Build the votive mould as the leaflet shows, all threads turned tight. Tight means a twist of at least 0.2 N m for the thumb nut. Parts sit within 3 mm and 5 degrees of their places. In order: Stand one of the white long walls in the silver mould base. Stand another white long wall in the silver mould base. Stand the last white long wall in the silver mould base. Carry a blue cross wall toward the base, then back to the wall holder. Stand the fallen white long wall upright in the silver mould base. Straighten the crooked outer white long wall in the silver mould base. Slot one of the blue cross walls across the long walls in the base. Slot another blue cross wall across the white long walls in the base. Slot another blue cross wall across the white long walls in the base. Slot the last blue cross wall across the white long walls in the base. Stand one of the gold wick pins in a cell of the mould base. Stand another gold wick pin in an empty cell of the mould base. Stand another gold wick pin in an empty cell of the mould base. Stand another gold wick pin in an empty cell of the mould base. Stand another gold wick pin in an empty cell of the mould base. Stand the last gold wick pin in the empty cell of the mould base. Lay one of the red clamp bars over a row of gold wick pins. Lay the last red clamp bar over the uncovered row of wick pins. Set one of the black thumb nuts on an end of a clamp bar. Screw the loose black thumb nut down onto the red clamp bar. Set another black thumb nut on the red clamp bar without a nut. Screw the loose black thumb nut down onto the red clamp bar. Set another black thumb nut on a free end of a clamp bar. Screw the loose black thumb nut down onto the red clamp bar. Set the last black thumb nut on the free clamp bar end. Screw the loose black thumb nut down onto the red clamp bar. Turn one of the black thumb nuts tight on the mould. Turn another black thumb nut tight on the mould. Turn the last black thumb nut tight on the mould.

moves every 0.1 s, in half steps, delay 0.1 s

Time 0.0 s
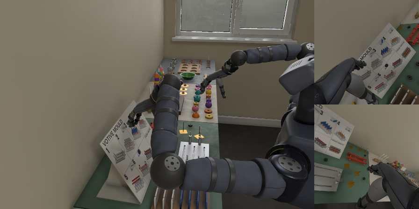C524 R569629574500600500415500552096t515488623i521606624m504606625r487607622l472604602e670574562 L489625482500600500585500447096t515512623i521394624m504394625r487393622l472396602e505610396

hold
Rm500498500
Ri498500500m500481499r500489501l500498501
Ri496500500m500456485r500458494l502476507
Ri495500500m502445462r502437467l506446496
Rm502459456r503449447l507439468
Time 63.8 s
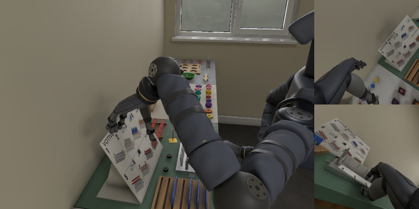C524 R566693530431567528438426526012t515527624i515566625m506544574r490540566l479539560e648635568 L483594418500600500585500447096t515512623i521394624m504394625r487393622l472396602e534584341

R494504502i500498500m500500501r499500500l499500500
R496506504t500503499i500498499m500500499l500500499
R494504505i500497499m500500498r500500498l500500499
R493502504t500501500i500499500m499500500r501500500l501500500
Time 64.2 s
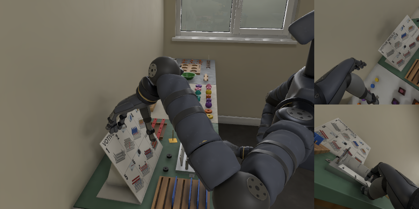C524 R565694531431567528438426525007t515531624i515563625m506543574r490540566l478539559e647635569 L483594418500600500585500447096t515512623i521394624m504394625r487393622l472396602e534584341

R490500504t500501500i500499500m500500499r500501499l500500499
R490500504m500500498r500501498l500501499
R491500505i500499500l500501498
R494500502t500498501i500501501m500500502r500500502l500500502
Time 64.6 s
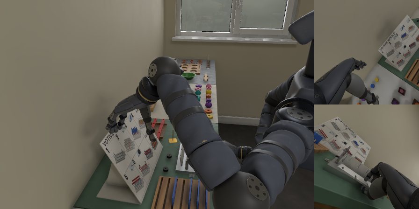C524 R563694532431567528438426525005t515532624i516562625m506544571r490541564l478540558e646635569 L483594418500600500585500447096t515512623i521394624m504394625r487393622l472396602e534584341

R496500501m500500502r500500502l500500502
Rm500500502
Rt500499500m500500501r500500501l501500501
hold
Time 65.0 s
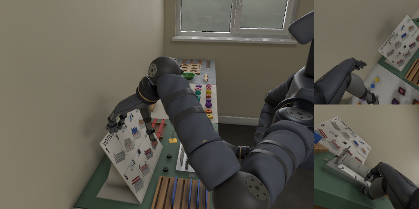C524 R562694532431567528438426525007t515531624i516563626m506543574r490541566l479539560e646635569 L483594418500600500585500447096t515512623i521394624m504394625r487393622l472396602e534584341

Rt499500500i500499500m500500501
R500498500
R500496500t500504500i500495500
R500494500t500505500i500494500
R500494500t500505500i500494500
R500496500t501500500i501494500
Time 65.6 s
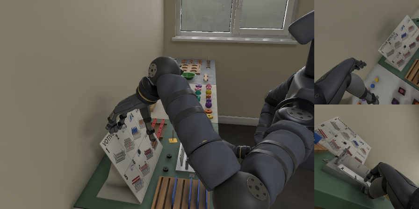C524 R562694532431567528437426525003t515533625i516558626m506543574r490541566l479539560e646634569 L483594418500600500585500447096t515512623i521394624m504394625r487393622l472396602e534584341

R500496500t501499500i501494500
Rt501505499i501497499
Rt501509498i501496498m500500498r500500498l500500498
R503500500t500510497m500500497r500500497
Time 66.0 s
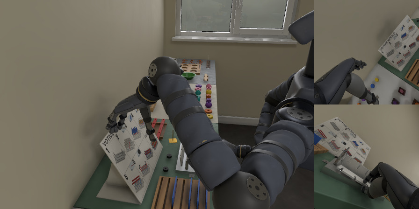C524 R562693532431567528438426525001t515533625i517554626m506543574r490541566l479539560e646634569 L483594418500600500585500447096t515512623i521394624m504394625r487393622l472396602e534584341

Rt500509498i500495499m500500497l500500497
R500500500i500495498m500500497r500500497
Rt501506499m500500497r500500497l500500498
Ri501494498m500500497l500500498
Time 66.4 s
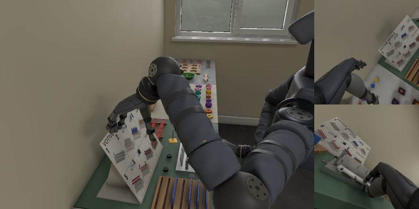C524 R562693532431567528438426525000t515535625i516555626m506543570r490541562l479539557e647634569 L483594418500600500585500447096t515512623i521394624m504394625r487393622l472396602e534584341

hold
Rr500501499l500501498
R500498500
R500494500
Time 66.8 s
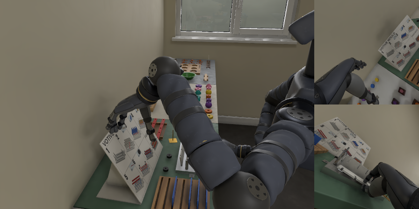C524 R562693532431567528438426525000t515535625i516554626m506543568r490541560l478540554e647634569 L483594418500600500585500447096t515512623i521394624m504394625r487393622l472396602e534584341

R499490501
R499488501
R497484500
R496484501
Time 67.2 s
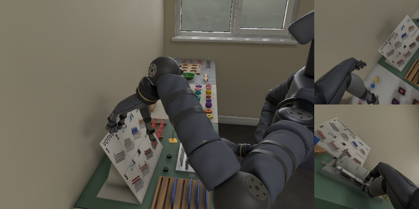C524 R562690532431567528438426525000t515536625i516554626m506543568r490541560l478541554e647633570 L483594418500600500585500447096t515512623i521394624m504394625r487393622l472396602e534584341

R494484502e494492505
R494484502e493492507
R494486502
R494486502
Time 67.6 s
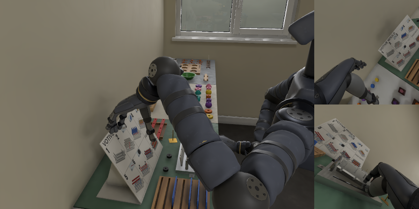C524 R561687533431567528438426525000t515537625i516554626m506543568r490541560l478541554e646631571 L483594418500600500585500447096t515512623i521394624m504394625r487393622l472396602e534584342

R494486502
R494490502
R494494502
R496494501
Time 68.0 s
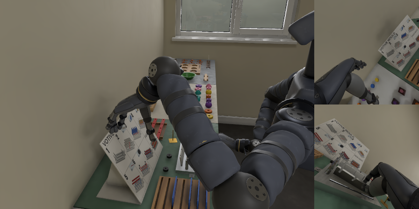C524 R559685533431567528438426525000t515537624i516554626m506543568r490541560l478541554e646630572 L483594418500600500585500447096t515512623i521394624m504394625r487393622l472396602e534584342

R497496500
hold
hold
R500498500497500497500t500506498i501493497m500501499r499500499
R499496501498500494500t500507498i501492497m500501498r499501498l500500499
